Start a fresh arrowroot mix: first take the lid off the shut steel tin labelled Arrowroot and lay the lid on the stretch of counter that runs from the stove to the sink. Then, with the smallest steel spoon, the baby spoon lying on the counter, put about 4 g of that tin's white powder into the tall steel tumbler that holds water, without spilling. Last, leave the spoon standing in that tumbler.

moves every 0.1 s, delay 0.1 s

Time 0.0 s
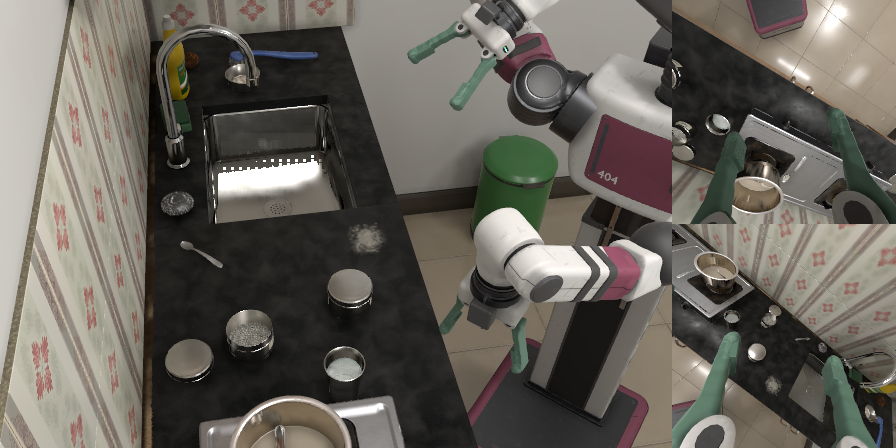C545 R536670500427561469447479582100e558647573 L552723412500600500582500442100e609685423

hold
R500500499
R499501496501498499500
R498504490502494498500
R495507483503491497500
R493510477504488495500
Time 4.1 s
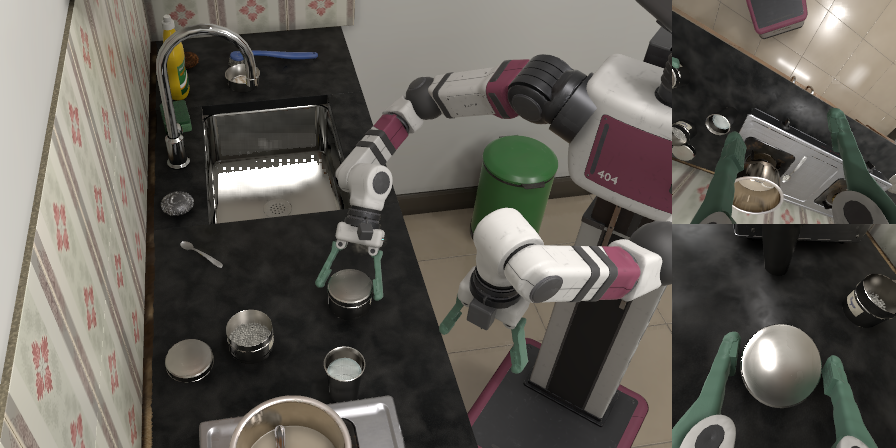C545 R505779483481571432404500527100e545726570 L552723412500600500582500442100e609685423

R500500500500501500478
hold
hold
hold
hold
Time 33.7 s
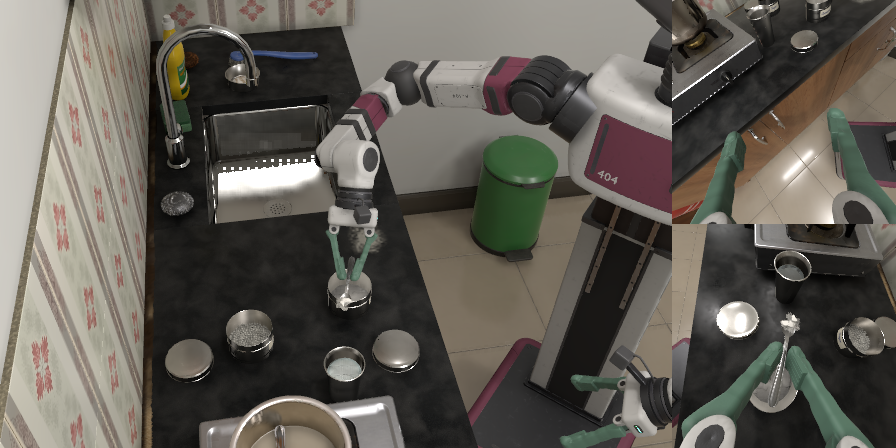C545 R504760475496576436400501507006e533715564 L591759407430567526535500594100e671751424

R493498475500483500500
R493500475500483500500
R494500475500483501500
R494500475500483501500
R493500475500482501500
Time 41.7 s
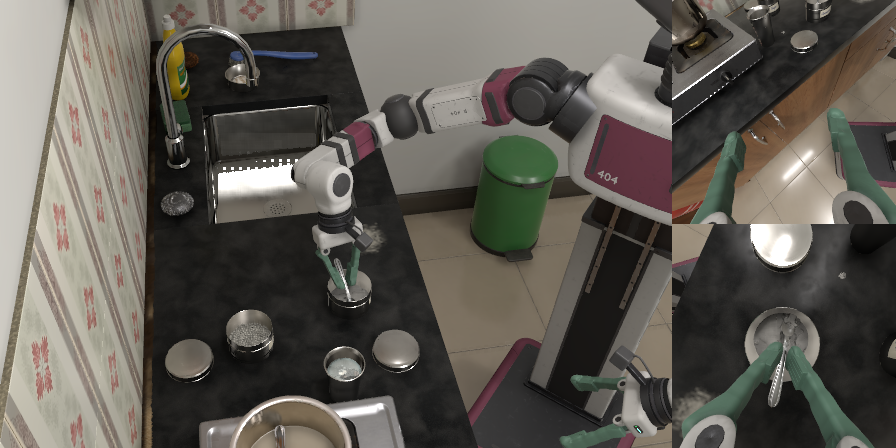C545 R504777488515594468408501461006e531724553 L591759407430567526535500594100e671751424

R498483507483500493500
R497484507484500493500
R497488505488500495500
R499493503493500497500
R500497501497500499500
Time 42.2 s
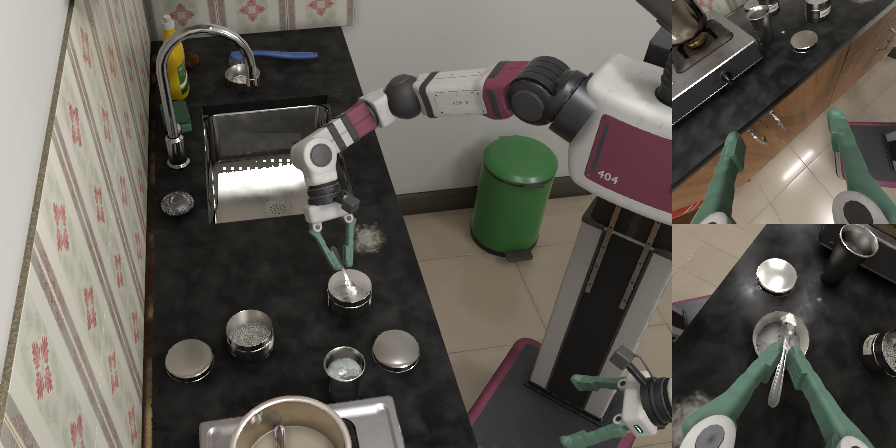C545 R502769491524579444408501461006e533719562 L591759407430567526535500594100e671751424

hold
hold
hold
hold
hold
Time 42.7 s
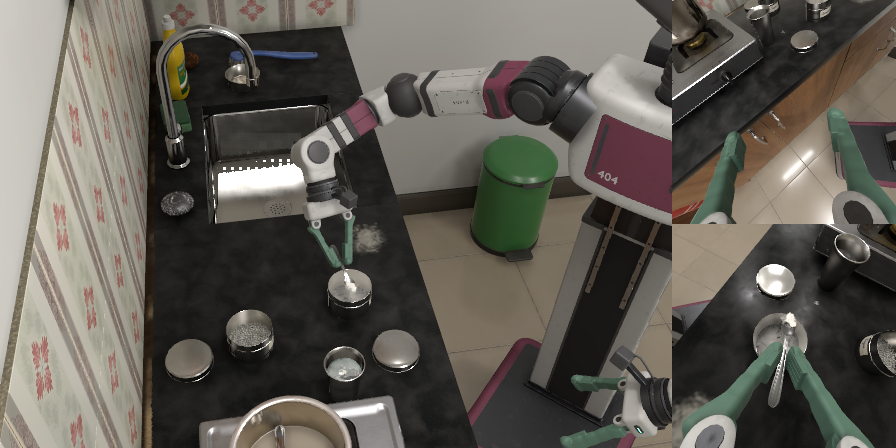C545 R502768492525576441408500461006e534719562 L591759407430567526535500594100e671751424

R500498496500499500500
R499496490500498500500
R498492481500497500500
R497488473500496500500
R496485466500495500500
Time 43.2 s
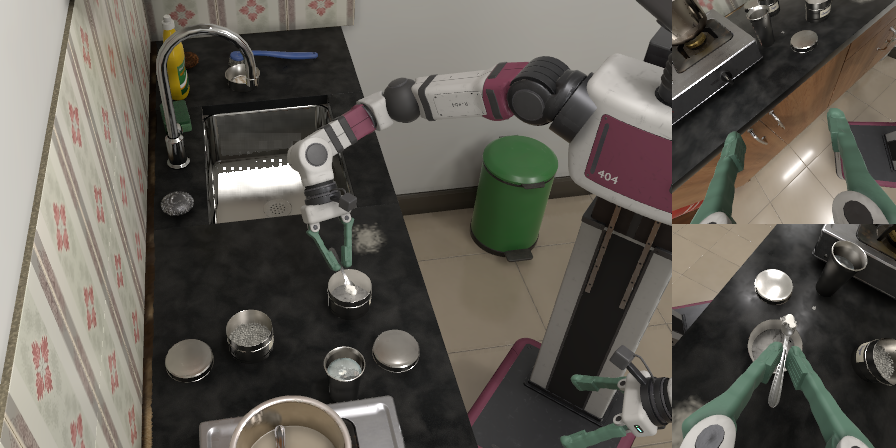C545 R502766487527576441409500459006e532721558 L591759407430567526535500594100e671751424

R495484461500494500500
R495487458500493500500
R495491457500493500500
R495495457500493501500
R495498457500493501500
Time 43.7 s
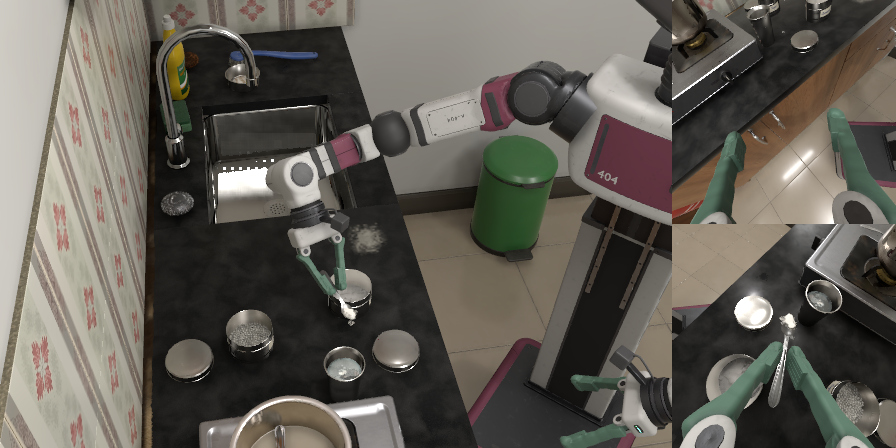C545 R499759466535576445415501448006e525724535 L591759407430567526534500594100e671751424

R495500456500493501500
R495500459500494502500
R498499472499496508500
R500499486498499515500
R502498497497501517500
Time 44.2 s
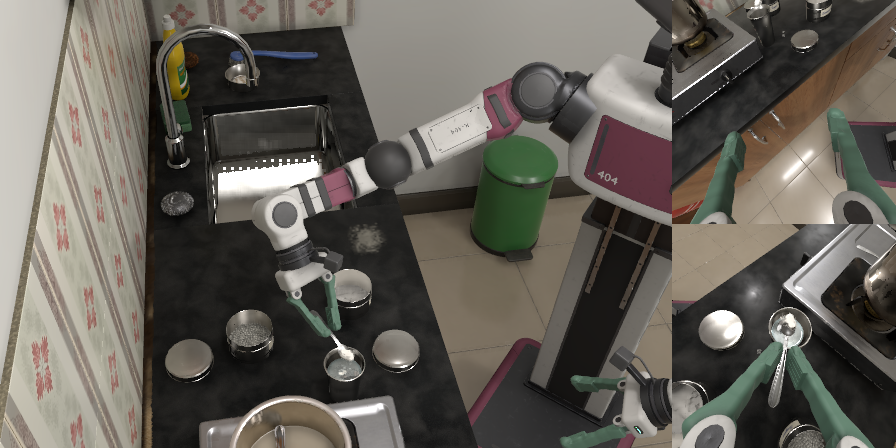C545 R497759444538578450422497437006e522720510 L591759406430567526534500594100e671751424

R504497502496501517500
R504498502496500518500
R504499500498500518500
R504499499499499518500
R504498500499498518500
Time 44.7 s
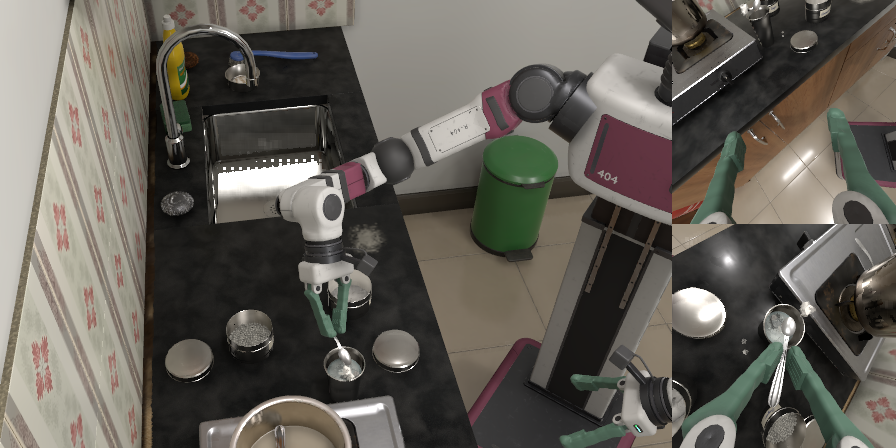C545 R499758443508583445428467439006e525728522 L591759407430567526535500594100e671751424

R504498500500498517500
R503499500500498517500
R503499500501497518500
R504499499502496518500
R504500499503496517500
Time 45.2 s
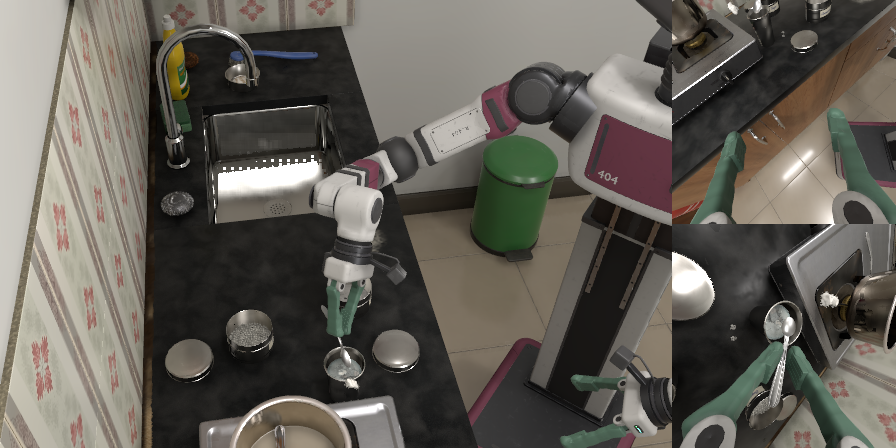C545 R501757443482581445446445437006e528732527 L591759407430567526535500594100e671751423

R503500499504496517500
R503499499504495517500
R503499499504494516500
R503500499504494515500
R502500499504495512500
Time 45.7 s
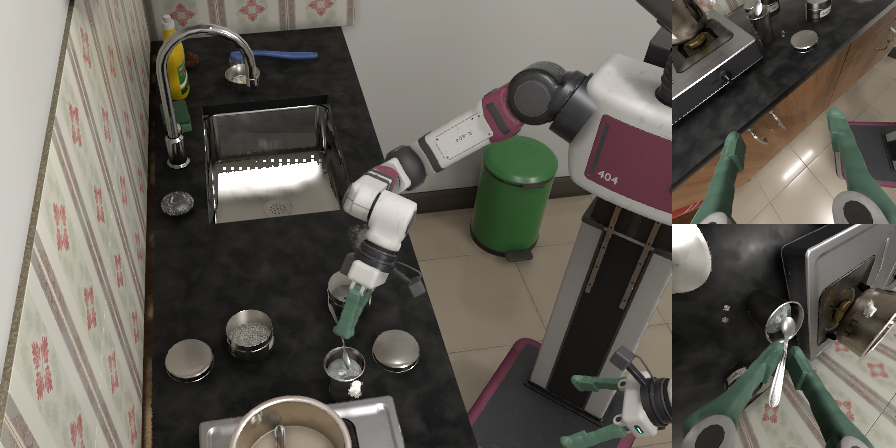C545 R502757442462576447470436430006e533737527 L591759407430567526535500594100e671751424

R502499499503497508500
R501500500502498505500
R501500500501499503500
R500500500
hold
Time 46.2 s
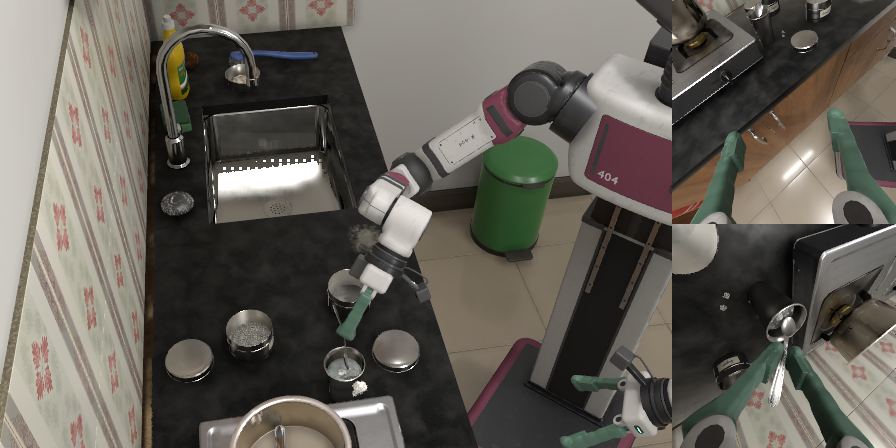C545 R503757442453571448486436425006e536740526 L591759407430567526535500594100e671751424

hold
hold
hold
hold
R500495500500500499500
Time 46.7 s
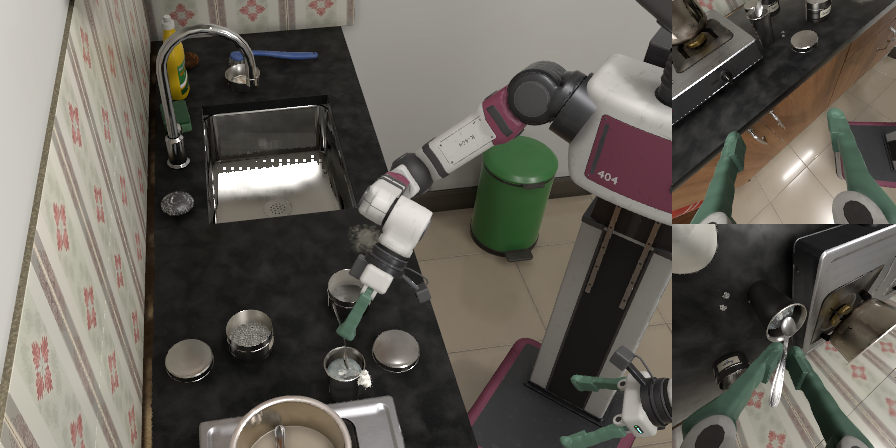C545 R503757442453571448486436425006e536740526 L591759407430567526535500594100e671751424

R500489502501500498500
R499486511504501493500
R497486521506502488500
R496490530508503486500
R497495536509504485500
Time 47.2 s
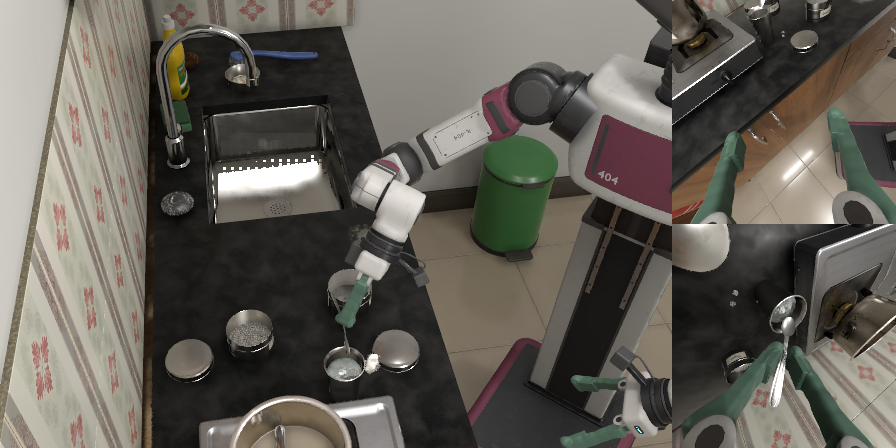C545 R503752447460578452479442422006e529733528 L591759407430567526535500594100e671751424

R498500538511504485500
R498504539512504486500
R498506539513504487500
R498506539514504488500
R499506540515505490500
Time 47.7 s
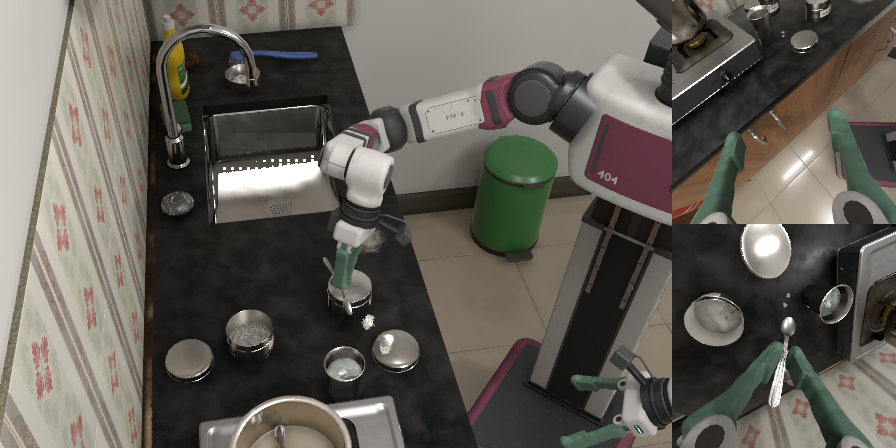C545 R501752468480594473460467415006e523720538 L591759407430567526535500594100e671751424

R500508539515505491500
R500515537515505492500
R500523532514504494500
R500530520509503496500
R500533508
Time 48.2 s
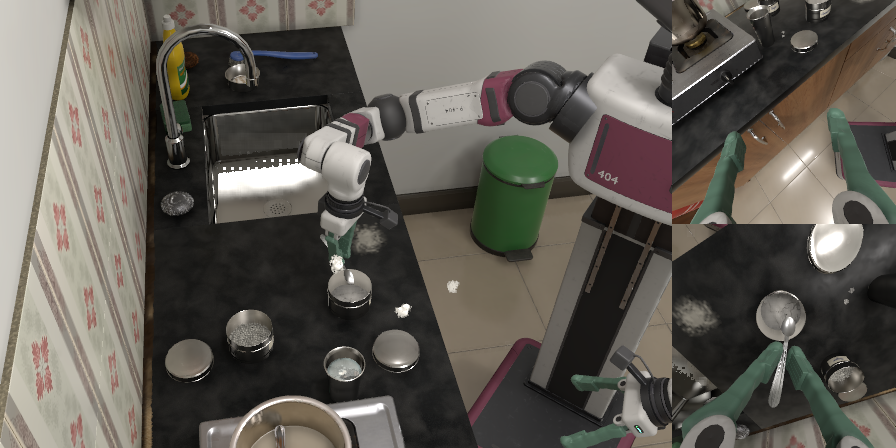C545 R501759488495600500449498414006e523718542 L591759407430567526535500594100e671751424

R501530501501500501500
R502524498501500502500
R503518497500500501500
R504514497498500498500
R503509498495500492500
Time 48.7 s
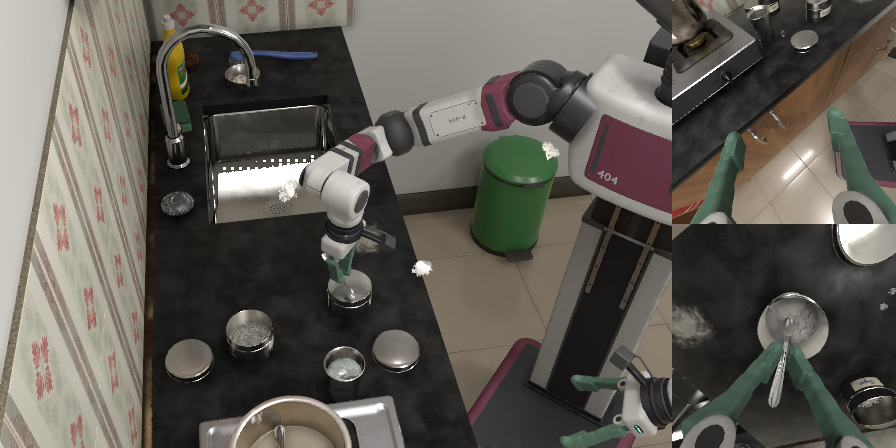C545 R502774489496600504448502414006e528727541 L591759407430567526535500594100e671751424

R504506498491500487500
R505505497490500485500
R506505496490500484500
R504500497490500484500
R501494499490500485500
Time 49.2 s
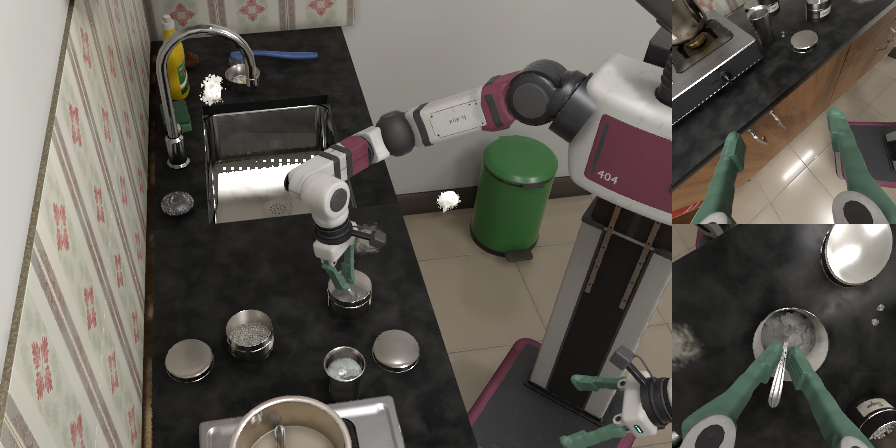C545 R504778488520597490449501414006e528727542 L591759407430567526535500594100e671751424

R498488501491500485500
R496483503491500485500
R494482505491500486500
R493485505492500487500
R495489503494500490500
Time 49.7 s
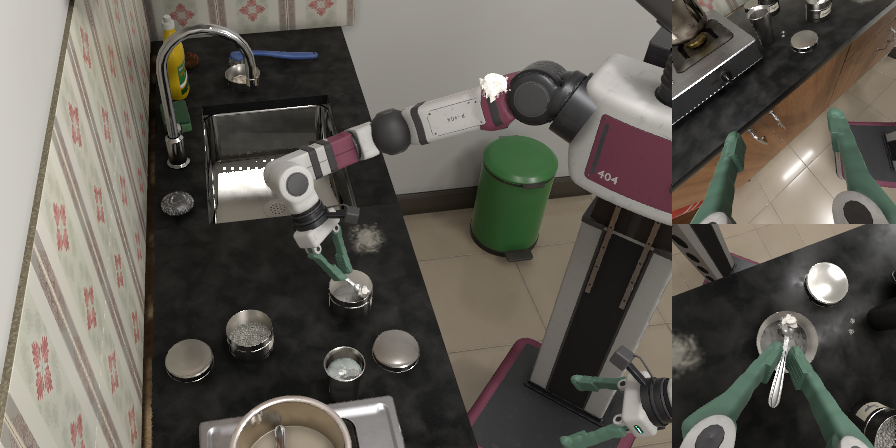C545 R503771489547584473449500414006e525724539 L591759407430567526535500594100e671751424

R497493501496500493500
R499497501
hold
hold
hold
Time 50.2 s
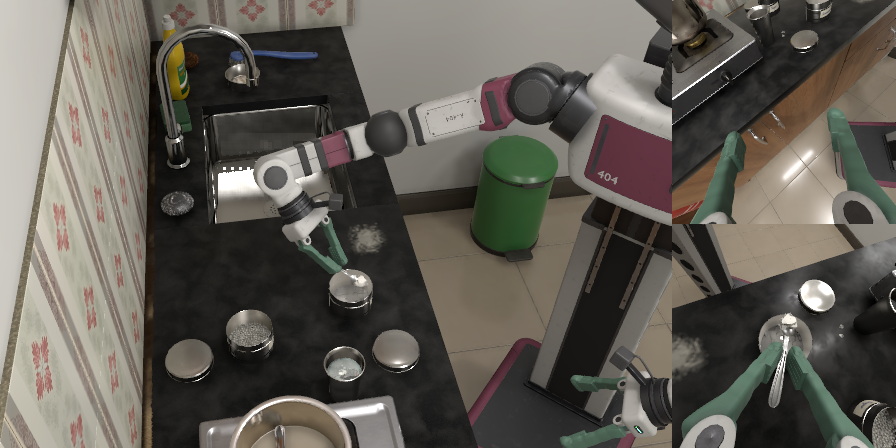C545 R501768490556576467449500414006e523721535 L591759407430567526535500594100e671751424

hold
hold
hold
hold
hold
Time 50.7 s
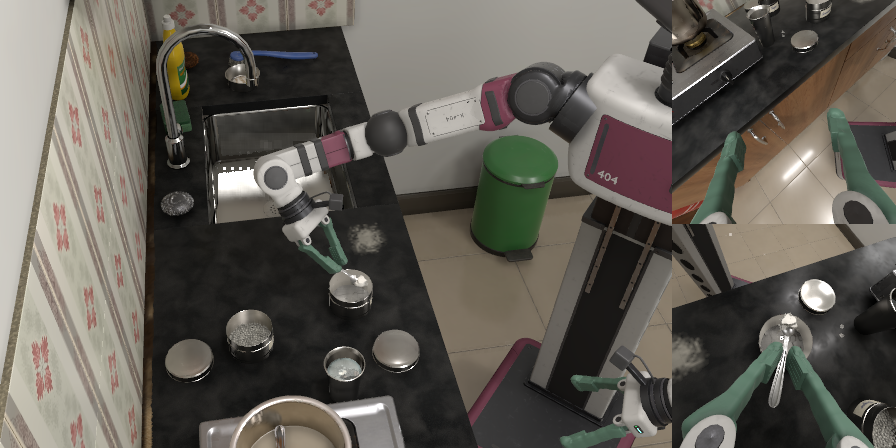C545 R501768490556576467449500414006e523721535 L591759407430567526535500594100e671751424

hold
hold
hold
R500498496500501500500
R499495490500502500500
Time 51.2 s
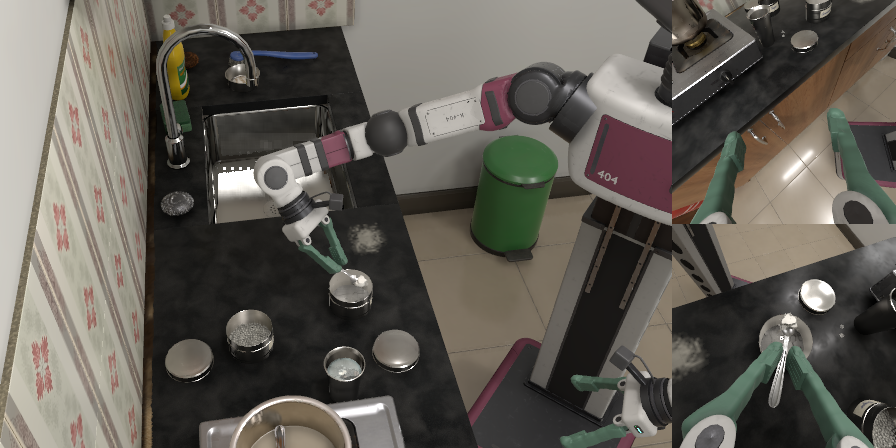C545 R501768490556576467449500414006e523721535 L591759407430567526535500594100e671751424

R498491481500504500500
R498488473500506500500
R497485466500507500500
R496484461499508500500
R496487458499509500500
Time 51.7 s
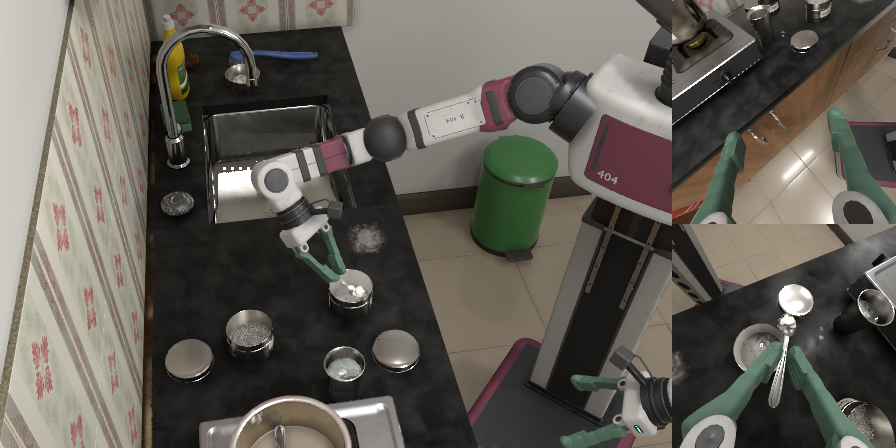C545 R500764480553577464443501418006e522721529 L591759407430567526535500594100e671751424

R496492457500510500500
R496496457500510500500
R496499457499510500500
R496500457499510501500
R496500461499509504500
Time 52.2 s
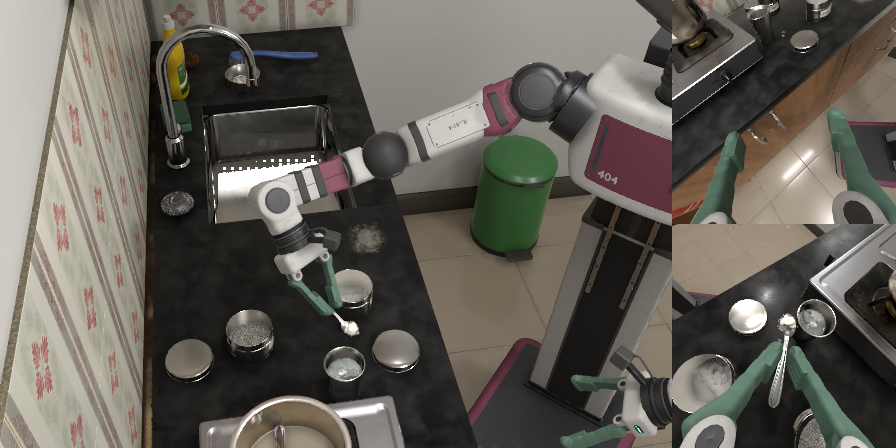C545 R498759454546576454428501430006e521719514 L591759407430567526534500594100e671751424

R499499476498506510500
R502498492497503515500
R504498501497502517500
R504498503497501517500
R504499502497500518500
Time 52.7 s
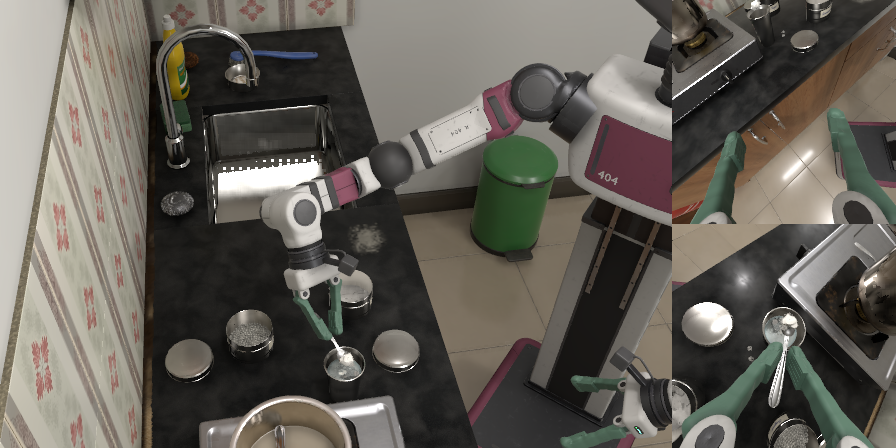C545 R498758443524581447423483439006e524724515 L591759407430567526535500594100e671751424

R504499500498499518500
R504499499499499517500
R503499500500498517500
R503498500500497517500
R504498500500497517500
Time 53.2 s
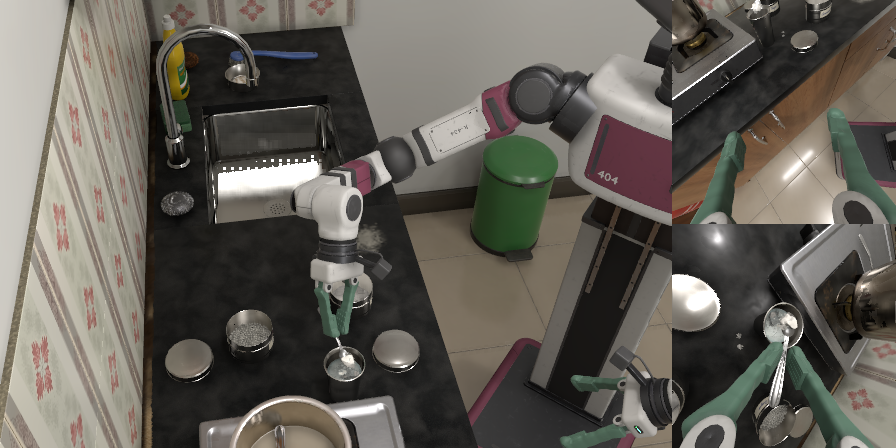C545 R500758443499583445432458439006e527729525 L591759407430567526535500594100e671751423

R504499500501497518500
R504500500502497518500
R504500499503496517500
R503499499504495516500
R502499499504495516500
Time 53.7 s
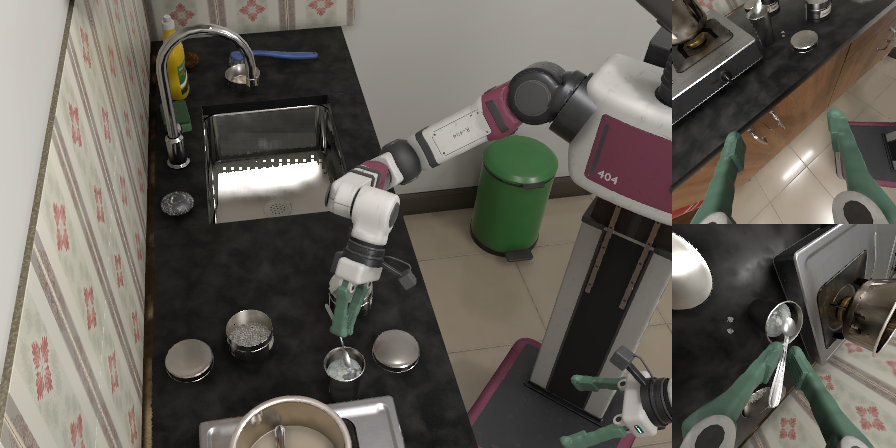C545 R502757443472579446457439434006e530734528 L591759407430567526535500594100e671751424

R503499499504495516500
R503499499504495515500
R502500499504495512500
R502500499503497508500
R501500499502498505500
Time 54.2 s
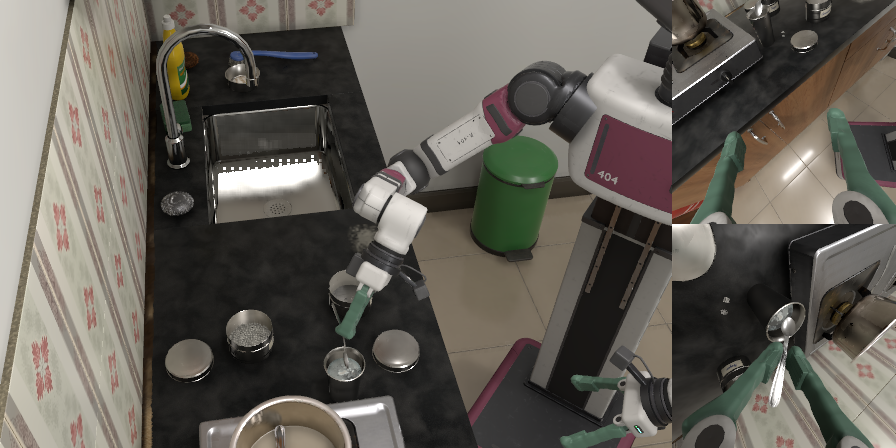C545 R503757442455573448482435426006e535739527 L591759407430567526535500594100e671751424

hold
hold
hold
hold
hold
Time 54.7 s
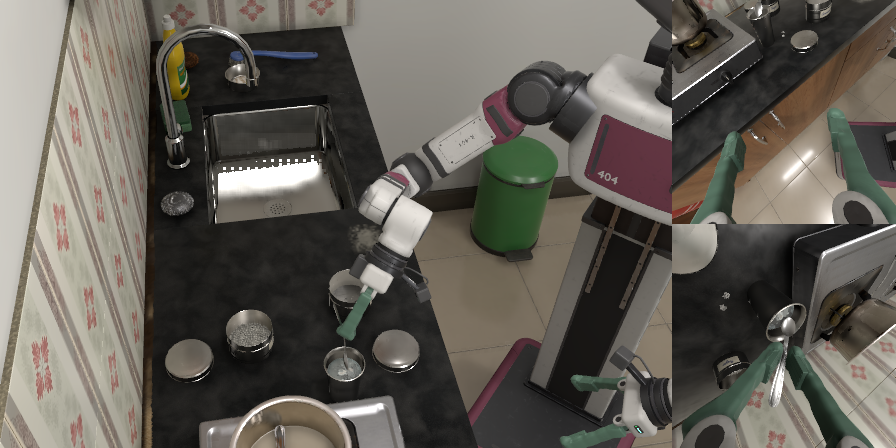C545 R503757442453571448486436424006e536740526 L591759407430567526535500594100e671751424

R499500500501498499500
R498501500503496498500
R496502499506493496500
R494502498508490495500
R493502497510488495500
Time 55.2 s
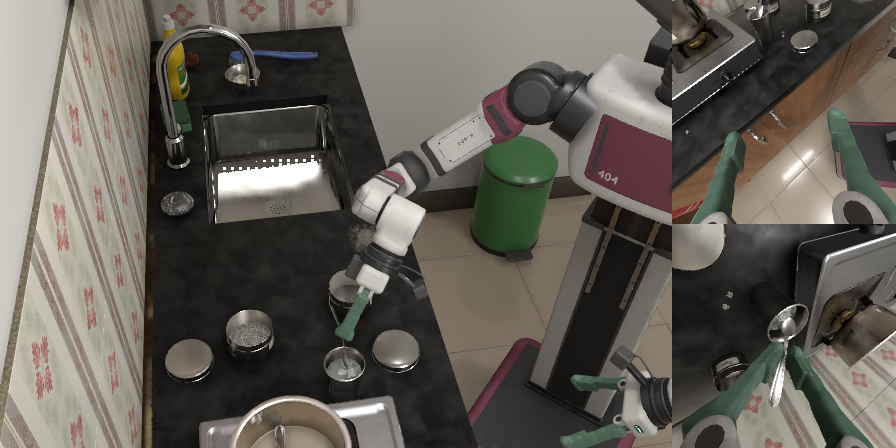C545 R502758442459575449489440421006e533738525 L591759407430567526535500594100e671751424

R494503495511487496500
R495503495512487497500
R496503495512487498500
R498504495512487500500
R499504495512487502500
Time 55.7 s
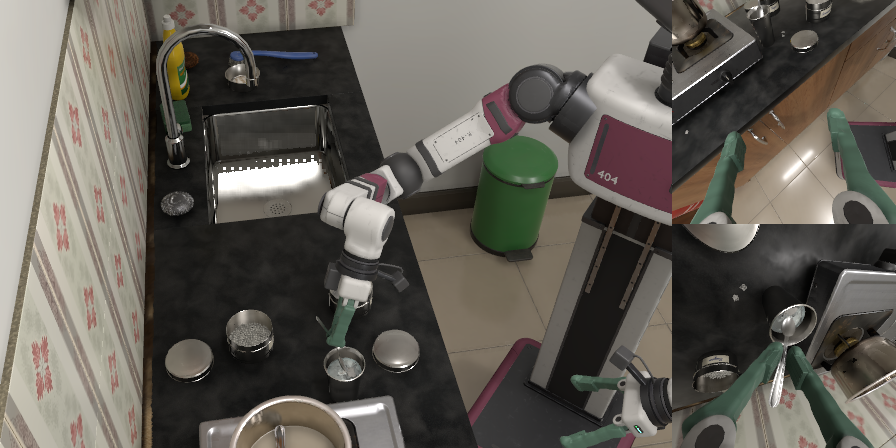C545 R499759440476588459506459409006e529732516 L591759407430567526535500594100e671751424

R500506494512487503500
R502509493511487504500
R504512492510488506500
R505513493509488508500
R506513494507488508500
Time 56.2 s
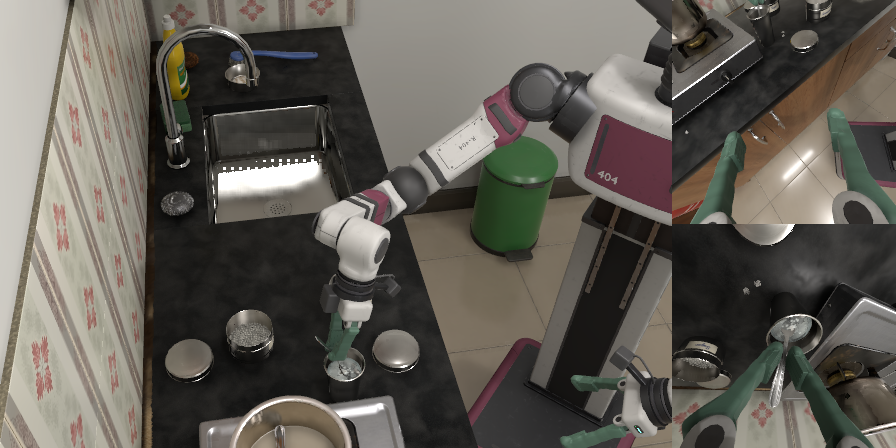C545 R500764436479594473531480407006e531731504 L591759407430567526534500594100e671751424

R506511495504490508500
R504507497502493506500
R502504499501496503500
R501502500
hold
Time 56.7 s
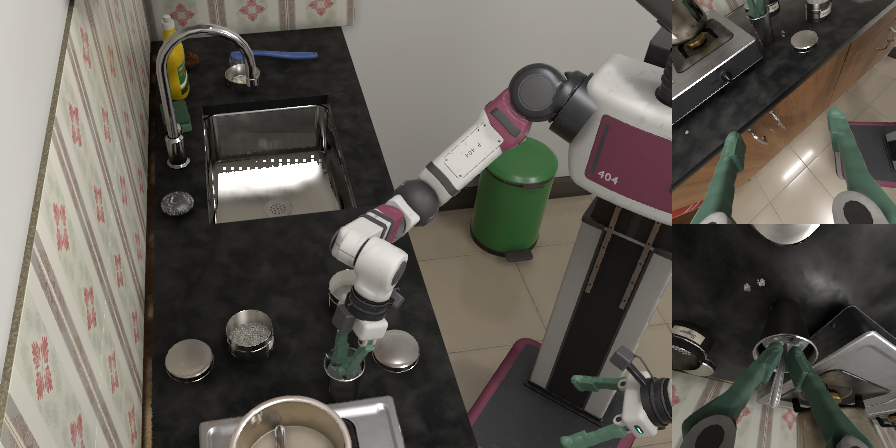C545 R502769433472593476548492412006e535736501 L591759407430567526535500594100e671751424

hold
hold
R500500500500500500510
R500500500500500500507
hold
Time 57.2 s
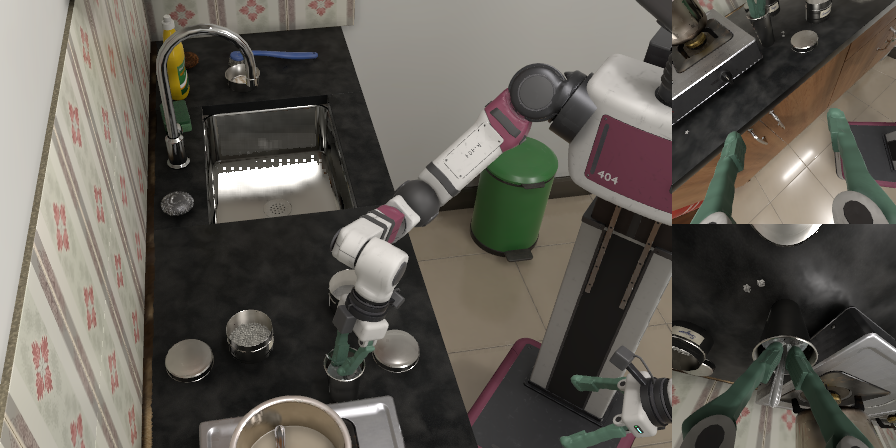C545 R502769433472593476548492413006e536736501 L591759407430567526535500594100e671751424

hold
hold
hold
R500499500
R500497500
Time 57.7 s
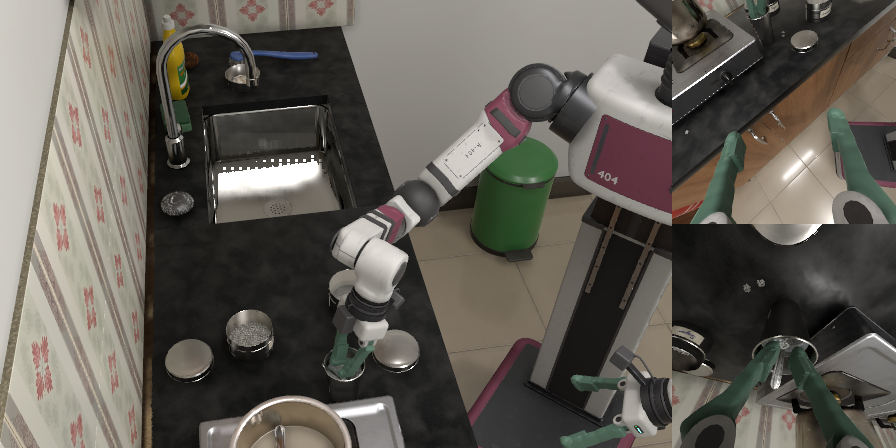C545 R502769433472593476548492413013e536736501 L591759407430567526535500594100e671751424

R500493500
R500488500
R501483502501500500503
R504475508
R507471518500500500516
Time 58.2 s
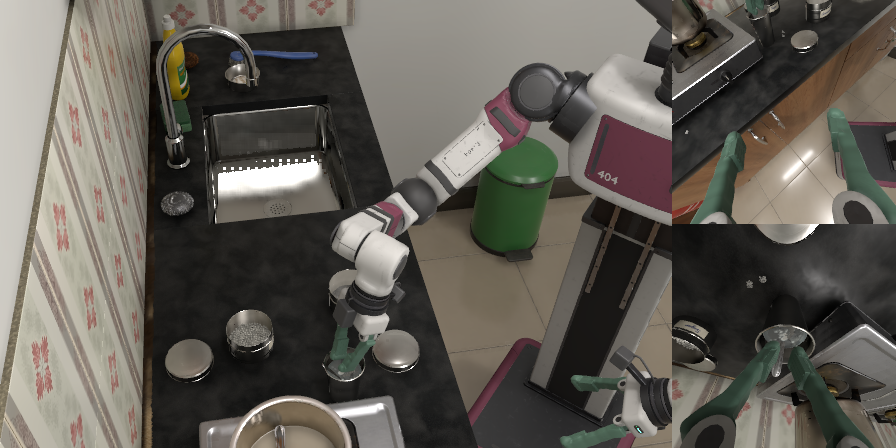C545 R502764434472593477548493413013e534734501 L591759407430567526535500594100e671751424

R509476534
R508483547500500500526
R507488552
R507489552500500499521
R508490548
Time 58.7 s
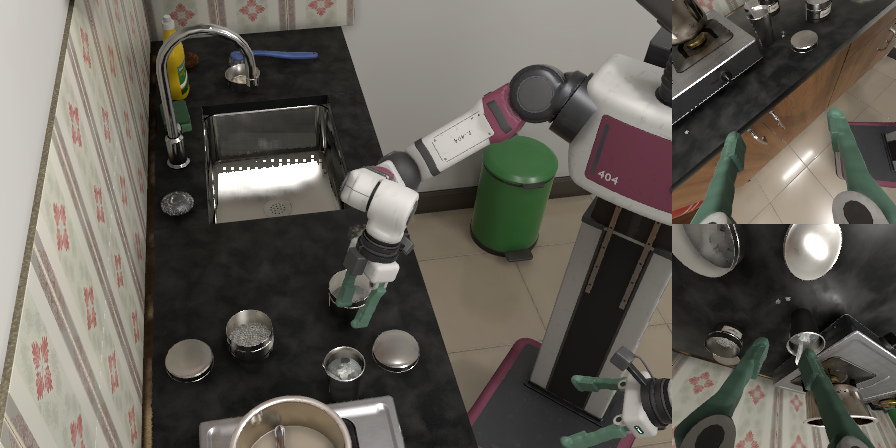C545 R506752453471593476548493413044e527730518 L591759407430567526535500594100e671751424

R507491541501500499508
R505494529
R503496517
R501499507
hold
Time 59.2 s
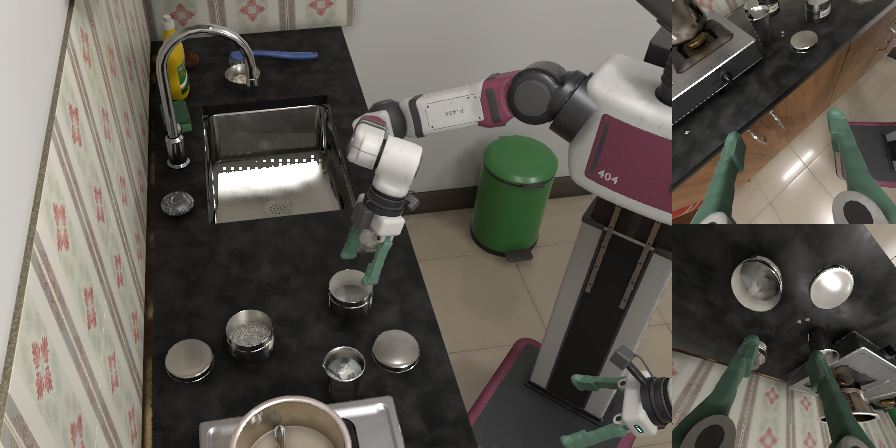C545 R509748472472593476548492413061e523718540 L591759407430567526535500594100e671751423

R500500500
hold
hold
hold
hold
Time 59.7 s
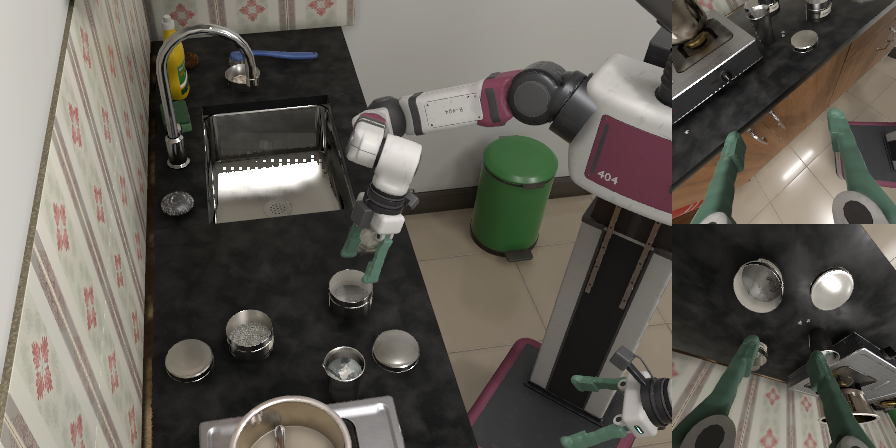C545 R509748472472593477548493413061e523718541 L591759407430567526534500594100e671751424

hold
hold
hold
hold
hold
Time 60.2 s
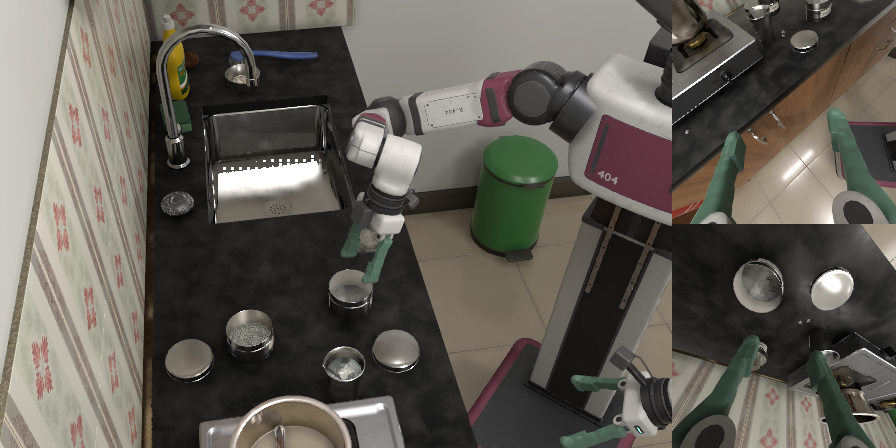C545 R509748472472593477548493413061e523718541 L591759407430567526534500594100e671751424

R500500500
hold
hold
hold
hold
